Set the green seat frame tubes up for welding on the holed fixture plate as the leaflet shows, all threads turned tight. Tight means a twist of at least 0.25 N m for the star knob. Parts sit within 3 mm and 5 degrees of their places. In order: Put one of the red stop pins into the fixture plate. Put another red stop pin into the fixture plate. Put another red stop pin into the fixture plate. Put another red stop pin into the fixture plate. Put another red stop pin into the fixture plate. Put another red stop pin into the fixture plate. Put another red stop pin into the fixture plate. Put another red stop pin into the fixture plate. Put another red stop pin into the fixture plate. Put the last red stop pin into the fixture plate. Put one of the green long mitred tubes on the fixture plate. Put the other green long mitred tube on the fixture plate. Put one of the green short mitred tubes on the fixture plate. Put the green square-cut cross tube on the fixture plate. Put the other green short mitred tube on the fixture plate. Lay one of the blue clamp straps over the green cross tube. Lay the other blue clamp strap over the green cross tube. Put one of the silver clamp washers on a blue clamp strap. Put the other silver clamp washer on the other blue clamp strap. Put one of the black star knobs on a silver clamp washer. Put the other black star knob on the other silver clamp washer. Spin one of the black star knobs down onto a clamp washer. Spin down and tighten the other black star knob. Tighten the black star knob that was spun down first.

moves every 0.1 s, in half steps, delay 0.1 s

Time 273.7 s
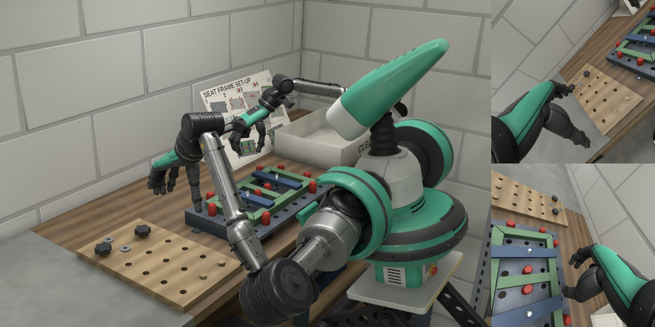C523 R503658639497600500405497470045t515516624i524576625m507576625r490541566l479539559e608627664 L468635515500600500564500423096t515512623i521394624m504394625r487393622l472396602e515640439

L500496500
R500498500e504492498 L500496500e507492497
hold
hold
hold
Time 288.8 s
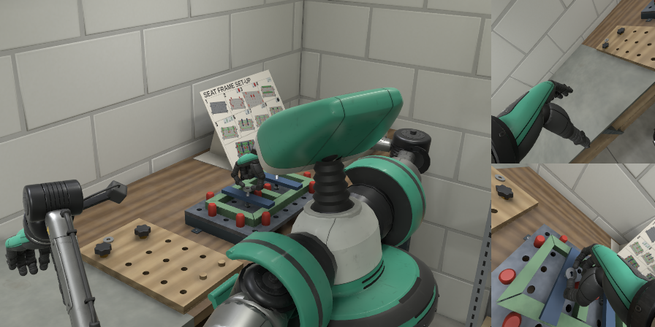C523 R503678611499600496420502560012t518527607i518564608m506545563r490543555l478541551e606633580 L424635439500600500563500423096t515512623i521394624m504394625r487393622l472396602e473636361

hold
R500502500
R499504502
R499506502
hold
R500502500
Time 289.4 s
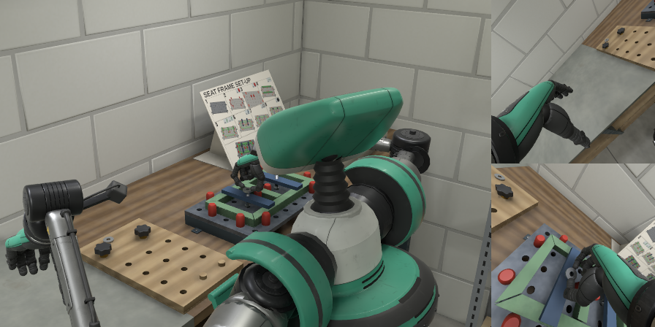C523 R503679612499600496420502560012t518527607i518564608m506545563r490543555l478541551e606633580 L424635439500600500563500423096t515512623i521394624m504394625r487393622l472396602e473636361

R500504500
R500504500
R502506501
R502508501
R500506500
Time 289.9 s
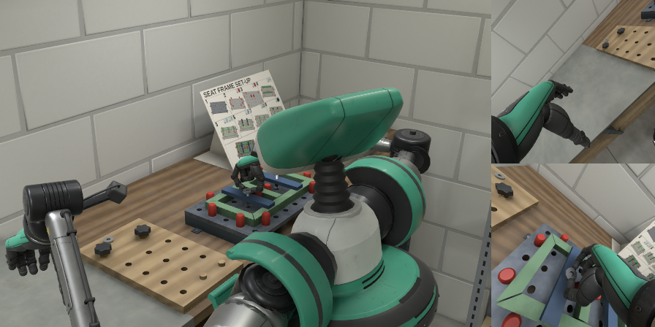C523 R503680611499600496420502560012t518527607i518564608m506545563r490543555l478541551e606633580 L424635438500600500563500423096t515512623i521394624m504394625r487393622l472396602e473636361

R500506500
R500508500
R500510500
R500508500
hold
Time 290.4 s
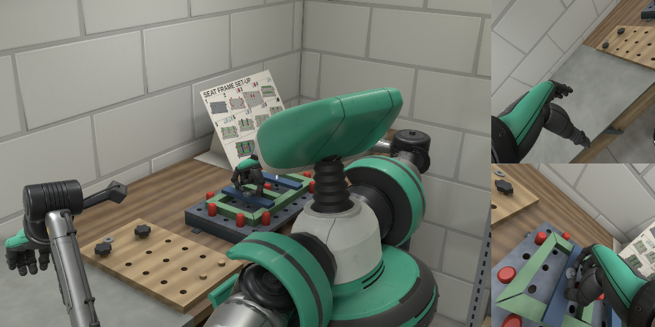C523 R503682611499600496420502560012t518527607i518564608m506545563r490543555l478541551e606633580 L424635438500600500563500423096t515512623i521394624m504394625r487393622l472396602e473636361

R500500500
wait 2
Rt500504498i500495498
R500498500t499500500i500499500
Rt500499500i500501500
R500494500t500498500i501502500
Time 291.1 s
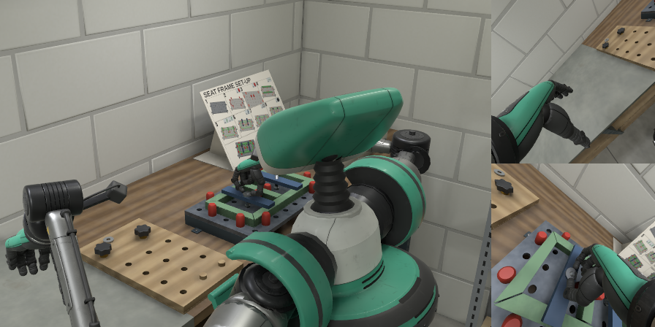C523 R503682611499600496420502560013t518527607i518564609m506545563r490543555l478541551e606633580 L424635438500600500563500423096t515512623i521394624m504394625r487393622l472396602e473636361

R500480500t500497501i500503500
R498462499t499494500i499508500m500499504r500498504l500499503
R489444494t499493500i498509499m500499506
R473436487500498500500t499496499i499507499r500498507l501498506
R441456473500494500500i499503499m500500506r500500504l501499503e450474520 Le502500501
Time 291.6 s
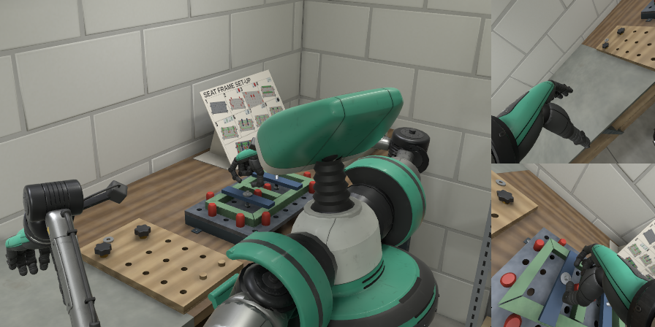C523 R501673611499600496420501560023t517520608i517573608m506544567r490542559l478540553e605632580 L424635438500600500563500423096t515512623i521394624m504394625r487393622l472396602e473636361

R414482460501492498500t500500499m500500506r500500504e429470526
R401494456503490499500l500500502e415470523
R401502456503490499500m500500503r499500502e410478518
R401498456502490501500r500500502e410480511
R401500454501492503500l500500502e410482505
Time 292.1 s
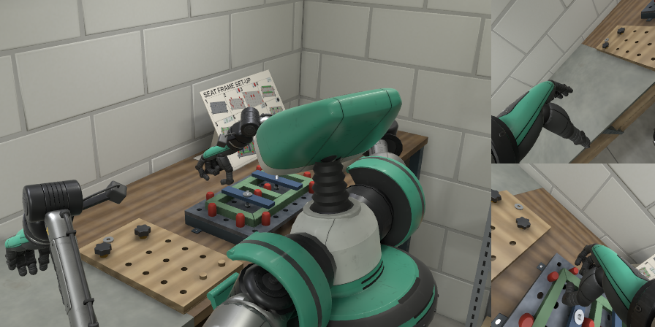C523 R477669600501600497415502553025t517519606i516574607m506544574r490541564l478539558e586625586 L423635439500600500563500423096t515512623i521394624m504394625r487393622l472396602e472637361

R401498454501492503500r500499501e408480498
R401498454502492501500r500499501
R401500456502490501500
R401500456502490501500
R401498456502492501500
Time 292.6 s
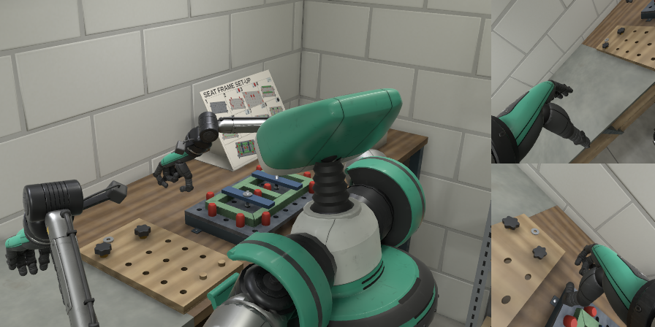C523 R450669588501600498411502545025t517519606i516574607m506544574r490540566l478539559e560621585 L423635438500600500563500423096t515512623i521394624m504394625r487393622l472396602e472637361

R401498454501492503500
R401498454501490503500e405500455
R401500456501490503500e406498445
R403506457502490501500
R408522458502490501500
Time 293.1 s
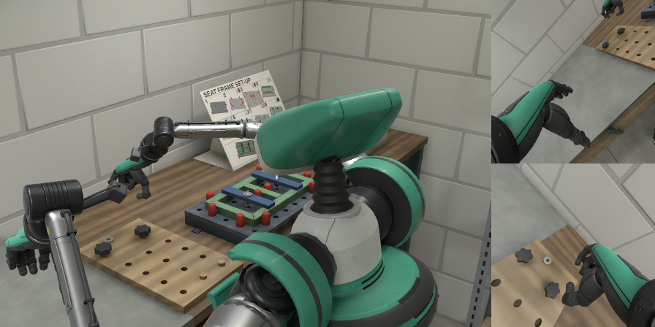C523 R423669576501600499407501537025t517519606i516574607m506544574r490540566l478539559e533621574 L424635439500600500563500423096t515512623i521394624m504394625r487393622l472396602e472637361

R430554469501494503500
R457580484
R480586496
R495574503
R501550503
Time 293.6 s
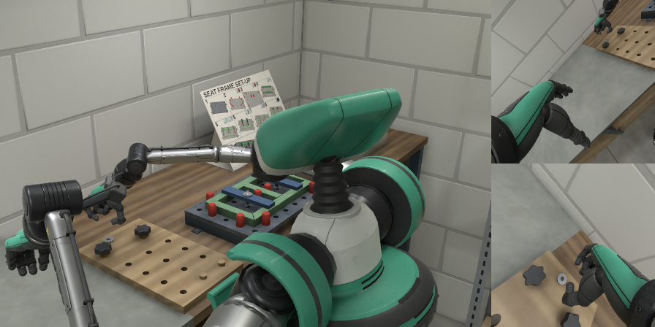C523 R409686570501600499406501534025t517519606i516574607m506544574r490540566l478539559e517631561 L423635439500600500563500423096t515512623i521394624m504394625r487393622l472396602e472637361

R502528501
R502512501
R502506501
R500504500
hold
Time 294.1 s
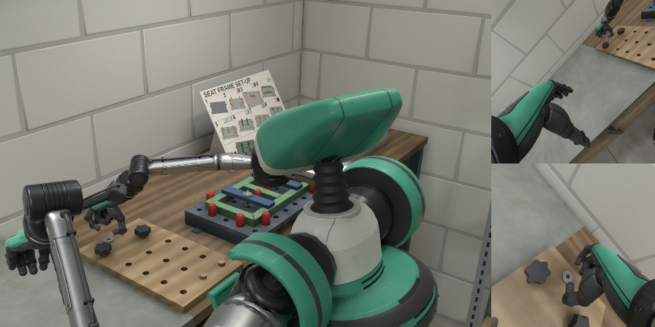C523 R409692570500600499406500534025t517519606i516574607m506544574r490540566l478539559e517635562 L423635438500600500563500423096t515512623i521394624m504394625r487393622l472396602e472637361

R500500500
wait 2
R502502501
R501506503502500501500
R499508502
R500508500e497496497
R501508498
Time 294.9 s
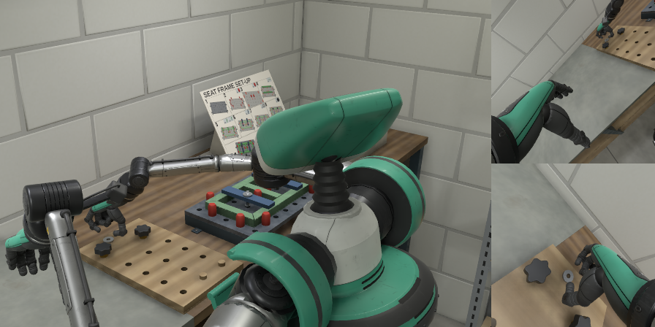C523 R409693571500600500406500534025t517519606i516574607m506544574r490540566l478539559e517635562 L424635438500600500563500423096t515512623i521394624m504394625r487393622l472396602e472637361

R500508500
R500512500
R500510500
R500508500
R502508501
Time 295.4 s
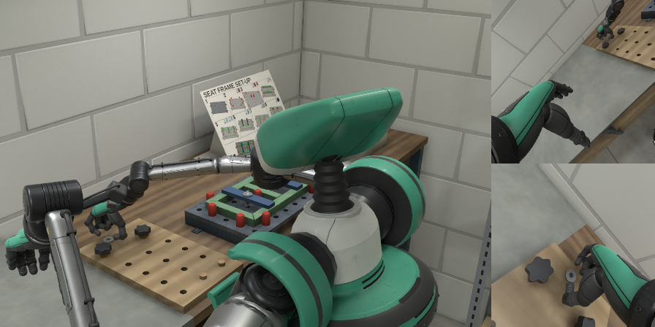C523 R409696570500600500406500534025t517519606i516574607m506544574r490540566l478539559e517636561 L423635439500600500563500423096t515512623i521394624m504394625r487393622l472396602e472636361

R502508501
R500510500
R500510500
R500510500
R502510501
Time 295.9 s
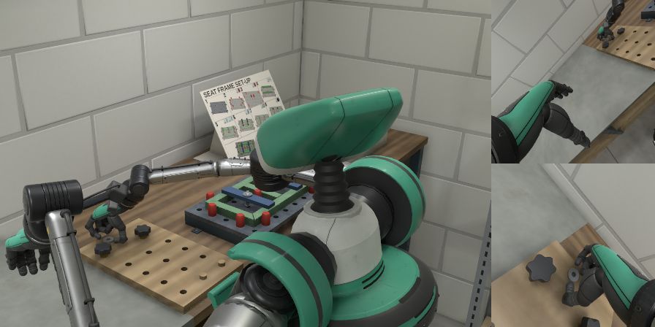C523 R409699570500600500406500534025t517519606i516574607m506544574r490540566l478539559e517637561 L423635438500600500563500423096t515512623i521394624m504394625r487393622l472396602e472636361

R500498500i500500501
R500498500
hold
hold
hold
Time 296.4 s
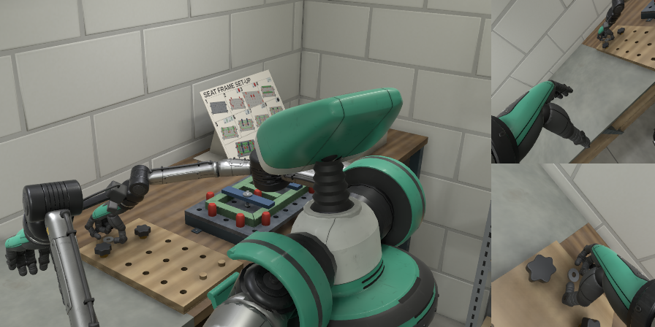C523 R409699570500600500406500534024t517519606i516574608m506544574r490540566l478539559e517637561 L424635438500600500563500423096t515512623i521394624m504394625r487393622l472396602e472637361

hold
R502498501500502500500t500502500i500497500
R503496499t500504500i500495500
hold
R500496500t500503500i501495500
Rt500503500i500495500
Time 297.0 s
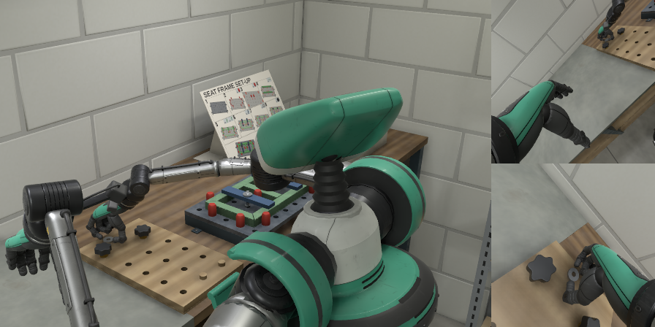C523 R409698570500600500406500535019t517523606i517569608m506544574r490540566l478539559e517637561 L423635438500600500563500423096t515512623i521394624m504394625r487393622l472396602e472636361

Ri500495500
Rt500503500i500495500
Rt501503500i501495500
Ri500497500
Rt500502499i500497498
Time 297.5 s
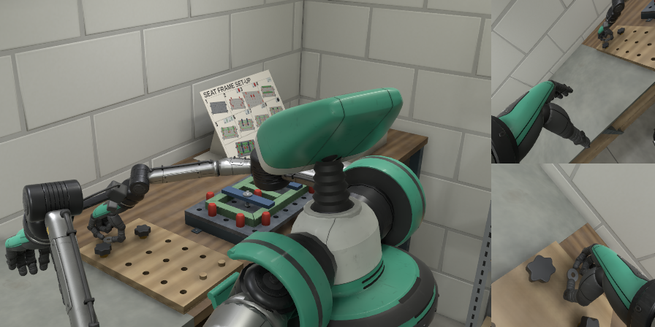C523 R409698570500600500406500535013t517526607i518564609m506544574r490540566l478539559e517637561 L424635438500600500563500423096t515512623i521394624m504394625r487393622l472396602e472636361

R500492500t500505498i501495497m500500497r500500497l501500498
R500482500t500507496i502492495
R502466501m500500497r500500497l501501497
R502452501t500508497i502490496m500500497r500500497
R504428501m500500497r500500497l501500498
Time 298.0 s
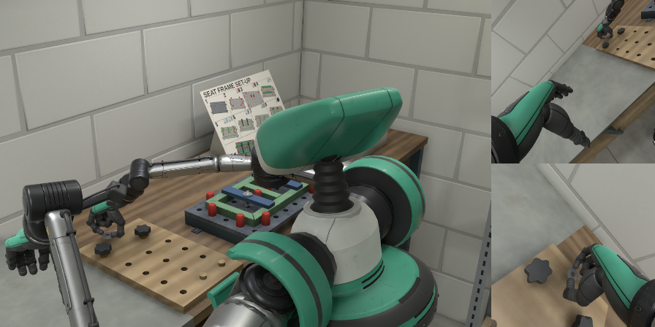C523 R409693570500600500406500535012t518527607i518565608m506544571r490540563l479540557e517635561 L423635439500600500563500423096t515512623i521394624m504394625r487393622l472396602e472636361

R511412504t499508497m500500497r500500497l500500498
R532410518e530454531
R555424532499500497500t499508496i501490495m500500497r500500497l500500498e551452544
R575448547499504497500
R587474555498510499500m500500497l500501498
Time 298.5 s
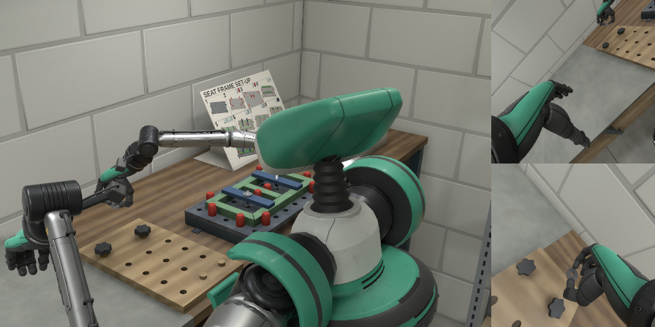C523 R418672575500600500406500535012t518527607i518564609m506544567r490540559l479540554e524624568 L423635438500600500563500423096t515512623i521394624m504394625r487393622l472396602e472636361

R593494559500510500500m500500497r500501498l500501498
R593500557501508498500
R593502557499506497500e590498541
R593500557498506499500m500501499r499501499l500501499e588500534
R595502557498506499500e594504528
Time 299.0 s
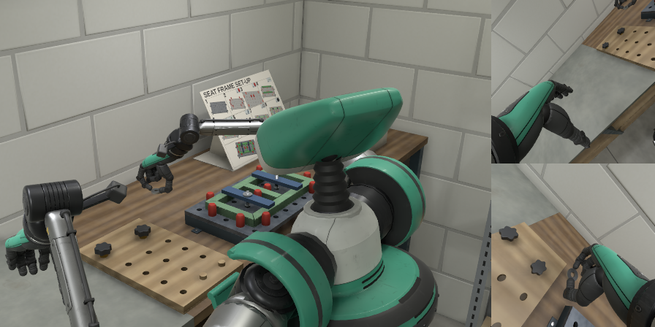C523 R442670590500600500409500542012t518527607i517564609m506544563r491541557l478541552e548622582 L423635438500600500563500423096t515512623i521394624m504394625r487393622l472396602e472637361

R595500559500506500500
R595502557501508498500t499508496r500502500
R593502557499508497500
R591500556499506497500
R591502556499506497500
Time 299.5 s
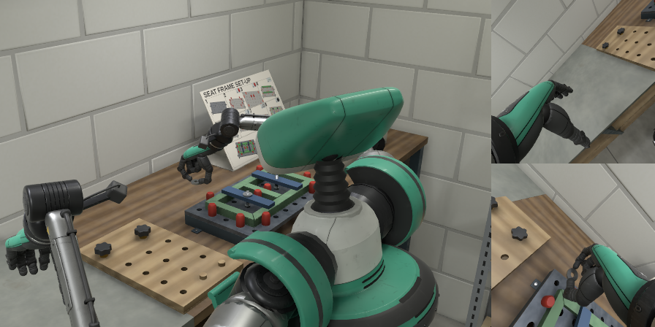C523 R468670606500600500412500548013t518527607i517564609m506545563r490543556l478542551e573625587 L424635438500600500563500423096t515512623i521394624m504394625r487393622l472396602e473636361

R593500557500506500500
R593500557500506500500
R591500556500506500500
R591500558498506499500
R591500556498506499500
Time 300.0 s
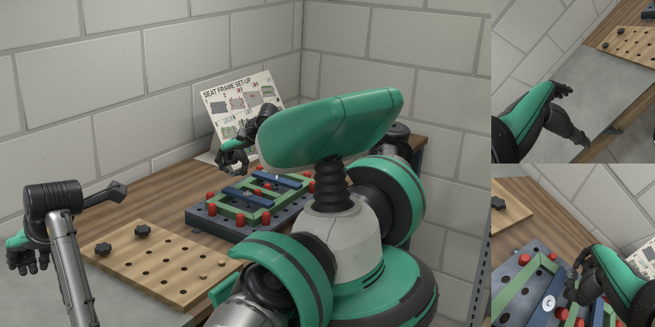C523 R493670621500600500415500553013t518527607i517564609m506545563r490543556l478542551e594629585 L424635438500600500563500423096t515512623i521394624m504394625r487393622l472396602e473636361

R591500556501508498500
R591500556501510498500
R589504556500510500500
R577514548
R559524538
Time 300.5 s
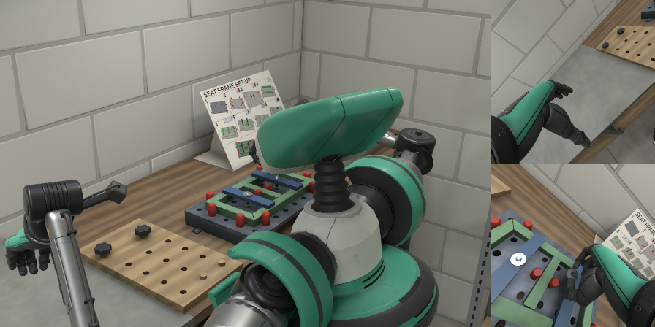C523 R518671636500600500420500560013t518527607i517564609m506545563r490543556l478542551e608633579 L424635438500600500563500423096t515512623i521394624m504394625r487393622l472396602e473636361

R535528522
R515524511
R505516504
hold
R498502499
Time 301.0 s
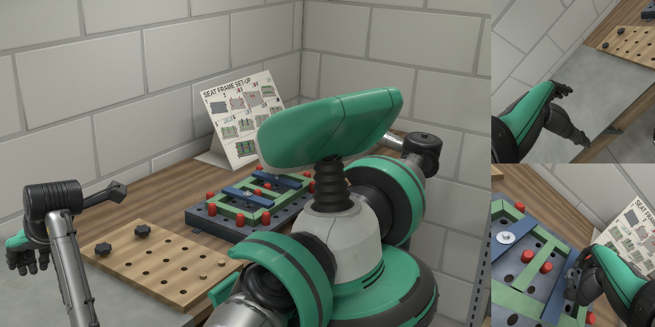C523 R525677641500600500420500560013t518527607i517564609m506545563r490543556l478542551e612634576 L423635439500600500563500423096t515512623i521394624m504394625r487393622l472396602e473636361

Rt498508496
hold
hold
R501502498
R500506500
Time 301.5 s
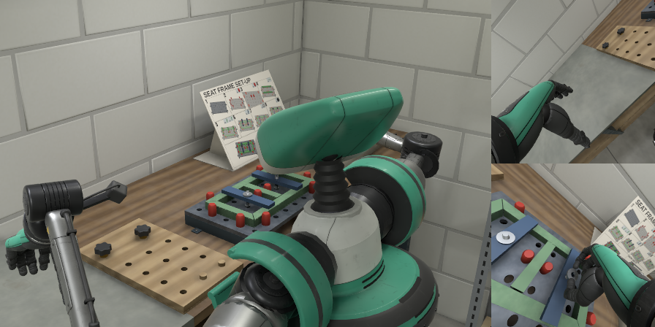C523 R525677641500600500420500560013t517527607i517565609m506545563r490543556l478542551e612634576 L424635439500600500563500423096t515512623i521394624m504394625r487393622l472396602e473636361

R502508501
R502506501
R500504500
R500504500
hold
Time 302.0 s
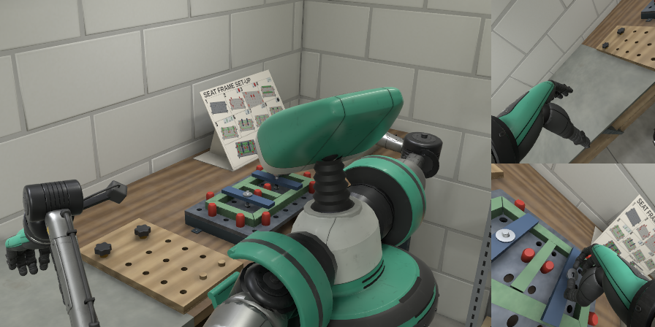C523 R525679641500600500420500560013t517527607i517565609m506545563r490543556l478542551e612634576 L424635439500600500563500423096t515512623i521394624m504394625r487393622l472396602e473636361

R500502500
R500504500
R500506500
R500506500
R500508500
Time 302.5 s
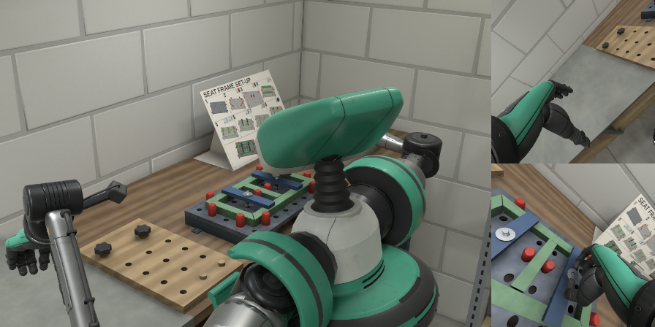C523 R525680641500600500420500560013t517527607i517565609m506545563r490543556l478542551e612634576 L424635438500600500563500423096t515512623i521394624m504394625r487393622l472396602e473636361

R500508500
R500508500
R500506500
hold
hold
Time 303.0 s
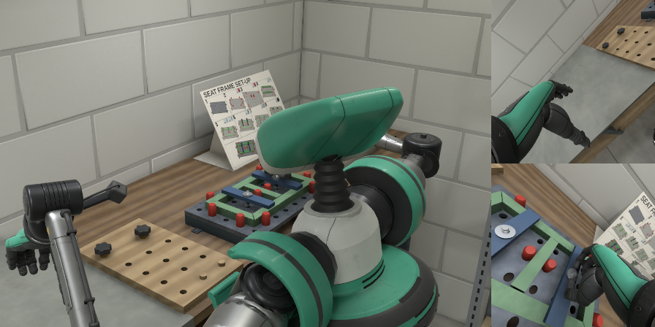C523 R525682641500600500420500560013t517527607i517564609m506545563r490543556l478542551e612634576 L424635439500600500563500423096t515512623i521394624m504394625r487393622l472396602e473636361

hold
Rt499504498i501494498
Rt500501500i500499500
R500496500t500499500i500501500
R501492498t500498500i500502500
R501480498t500497500i500503500
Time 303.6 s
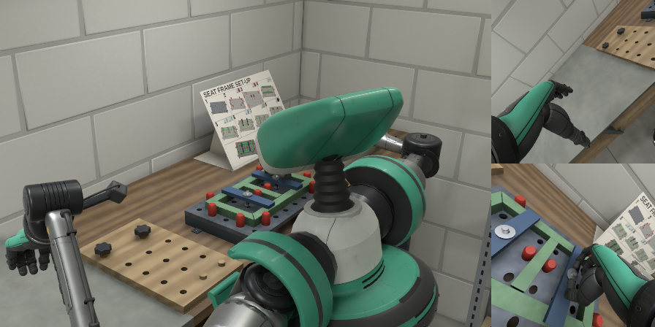C523 R525682641500600500420500560013t516527607i517565609m506545563r490543556l478542551e612634576 L424635439500600500563500423096t515512623i521394624m504394625r487393622l472396602e473636361

R495466496t500494500i499507499m500499504r500498503l500499503
R474460481t500494500i499507499m500499506r500499503
R456462467t500497499r500498506l501498506
R454474467t500499499m500500506l500499503
R462484473m500500506l500500503
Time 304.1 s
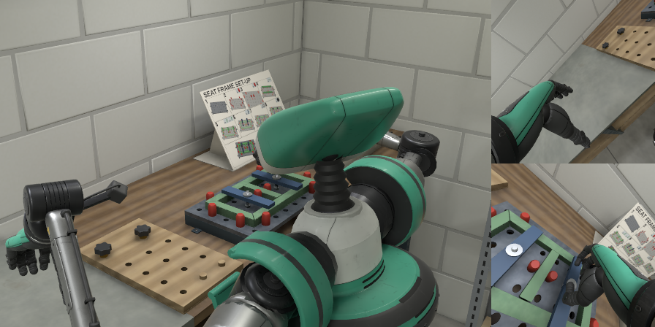C523 R519673636500600500420500560023t516520607i516573608m506544568r490541561l478540555e611633578 L424635438500600500563500423096t515512623i521394624m504394625r487393622l472396602e473636361

R481492486r500500502l500500502
Rr500500502
Rm500500501r500500502
Rr500500502l501500501
hold
Rt500499503i500504505m500500504
Rt502490513i501514514m499501521
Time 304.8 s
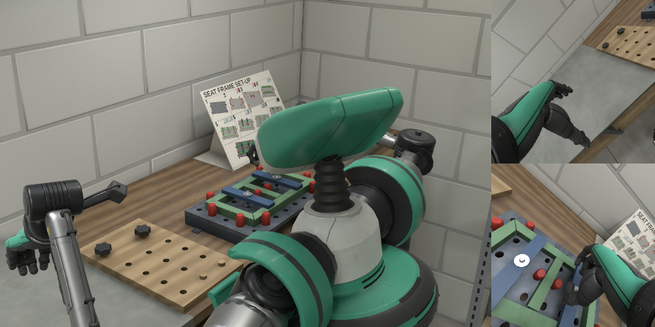C523 R515672634500600500420500560023t517520606i516573608m506544574r490541565l479540558e608633579 L424635438500600500563500423096t515512623i521394624m504394625r487393622l472396602e473636361

Rt500479517i504525516m498522542
Rt498472513i504524511m499555546r500499501l500499501
Rt499477505i505515503m501554530
Rt499488500i504505500m502541510
Rt499495499i503503499m501519500
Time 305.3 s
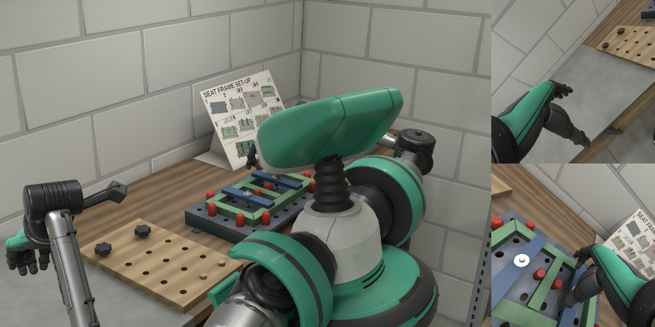C523 R515672634500600500420500560087t516493624i520603625m505587626r490540566l479539559e608633579 L424635438500600500563500423096t515512623i521394624m504394625r487393622l472396602e473636361

hold
hold
R494488494t500503501i501499500m500498500
R483478486t500508501i501493500m500491500
R460482473500498500500t500511501i501490500m500489500
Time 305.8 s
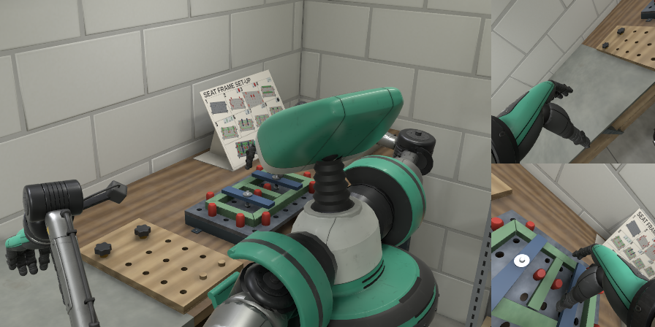C523 R515671633500600500420500560096t515488623i523602625m506605626r490540566l479539560e608633579 L424635439500600500563500423096t515512623i521394624m504394625r487393622l472396602e473636361

R438492457500496500500t500512500i500493499m500489499
R421498444500494500500t500503501i500503500m500499500
R415500437500492500500t500508501i500499500m500496500r500500498l500500499
R411500436500492500500t500502500i500500499m500499500r499500500l501500500e439486521
R413500437500494500500t500508500i500495500m500495500r500500499l500500499e436484517
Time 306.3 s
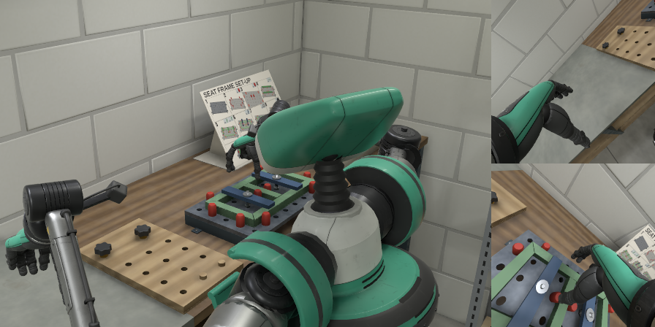C523 R497669621500600500417500556080t515500625i524596626m506595625r490540566l479539559e598632583 L424635438500600500563500423096t515512623i521394624m504394625r487393622l472396602e473636361

R413498437500494500500t500510500i500495501m500495500r500500497l501501498e434488515
R413500437500492500500t500498499i500498500m500499500r500500501l500500501e427490512
R412498439500494500500t500495499r500500501l500500501e422492509
R412498439502494501500e419490504
R413500437502492501500e416490499
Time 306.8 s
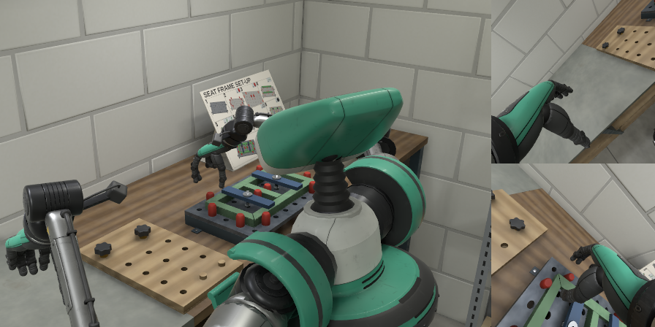C523 R473669604501600500414501551069t515506625i524590626m506590625r490540566l479539559e579628587 L424635439500600500563500423096t515512623i521394624m504394625r487393622l472396602e472636361

R413498437499492502500e420488494
R413498437499494502500
R413498437500494500500
R413502437500492500500
R414510439501490503500
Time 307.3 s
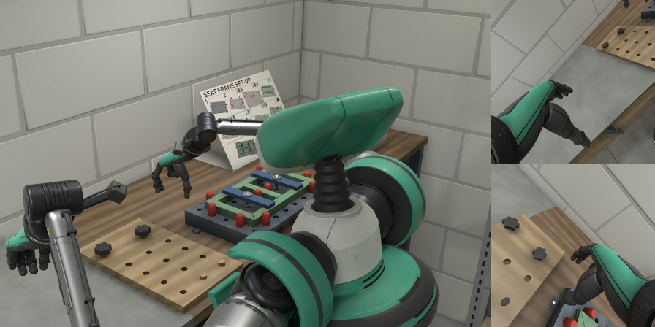C523 R449669587501600500411501545073t515503624i524591625m506591625r490540566l478539559e556626585 L424635439500600500563500423096t515512623i521394624m504394625r487393622l472396602e473636361

R430532450e431508474
R449550463e452510479
R471552480e475516488
R488542492
R500526500
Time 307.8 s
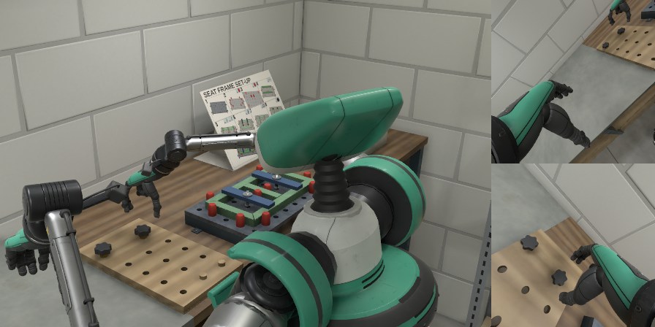C523 R432678575500600500409500541073t515503624i524591625m506591625r490540566l478539559e539628579 L423635438500600500563500423096t515512623i521394624m504394625r487393622l472396602e473636361

R502510501
R502504501500500500500
R500502500
hold
hold
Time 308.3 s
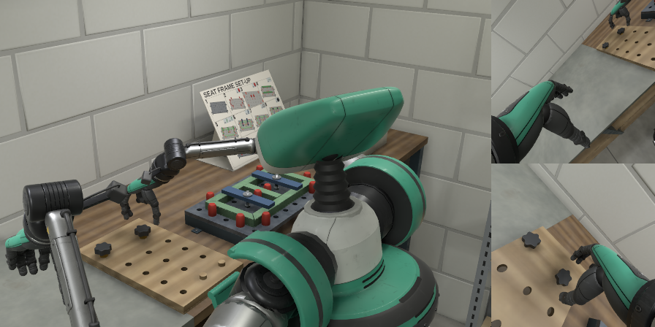C523 R432682575500600500409500541073t515503624i524591625m506591625r490540566l478539559e539630579 L424635438500600500563500423096t515512623i521394624m504394625r487393622l472396602e473636361

hold
R502508501t500507500i500494500m500494500
R502520501t500512500i500489500m500489500
R500528500500498500500t500513500i500488500m500488500
R500530500t500512500i500488500m500488500
R500528500t500510500i500488500m500488500
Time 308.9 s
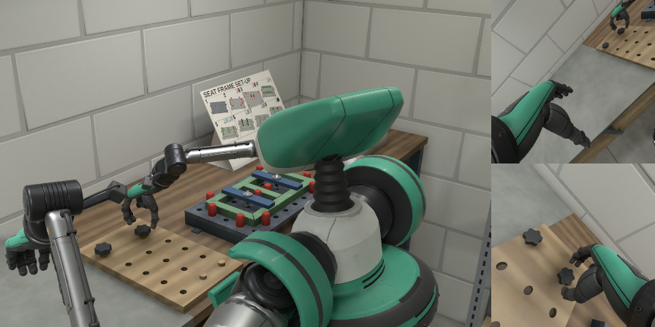C523 R432686575500600500408500540051t515514624i524580625m506580625r490540566l478539559e539632579 L424635438500600500563500423096t515512623i521394624m504394625r487393622l472396602e473636361

R500520500t500509500i500493500m500490500
R501512498t500502500i500495500m500495500
R503504499t500504499i500498499m500498499
R502492501t501516496i499493498m500493497r500501498l501500498
R499476502t502527493i498489497m500489496r500500497
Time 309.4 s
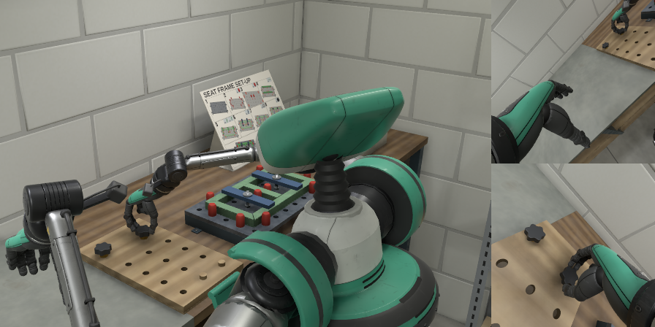C523 R432690575500600500408500540037t515519624i524571625m506572625r490540566l478539559e539634579 L424635438500600500563500423096t515512623i521394624m504394625r487393622l472396602e473636361

R500452500t502529492i498487497m500487495l501500497
R504434499t502529492i498485497m500485495r500500497e504468501
R515414507r500500497l501500497
R529408513500498500500
R548424521500488500500t502528491r500500497l500500498
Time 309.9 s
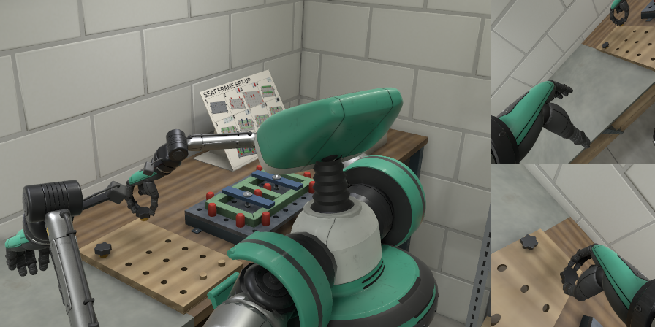C523 R434673576500600500408500540034t515521624i524570625m506571625r490540561l479539555e541628580 L423635438500600500563500423096t515512623i521394624m504394625r487393622l472396602e472636361

R562450530498476499500t502526493i499487497m500487496l500500498
R574474538498468499500t502524493i499488497m500488496r500501497l500500498
R585490544498464499500t502523494i499489497l500501498e586508525
R594498547498462499500t502521494m500489496e590510520
R598498548500462500500t502520495i498490498m500489497r499501498
